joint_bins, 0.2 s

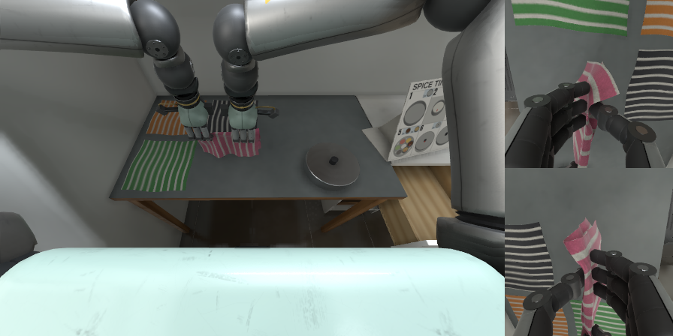R joints 119 6 -109 101 -70 15 5, 513 27 959, 19 0 -98, -98 2 -19, 0, tips 0 -7 144, 23 10 147, 0 10 146, -23 10 147. L joints 122 34 -116 114 -70 11 -13, 522 162 957, 17 0 -99, 99 -2 17, 0, tips 0 9 144, 23 -8 147, 0 -9 146, -23 -8 147. Torso joints 663. Base. Head 0 58. Camera 124 1 1375, 53 0 -85, 0 -100 0

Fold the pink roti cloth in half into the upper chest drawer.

136 131 132 137 125 124 132 0 128 128 128 128 128 128 128 128 128 128 128 128 137 130 130 138 127 125 139 0 128 128 128 128 128 128 128 128 128 128 128 128 128 128 128 128 128 128
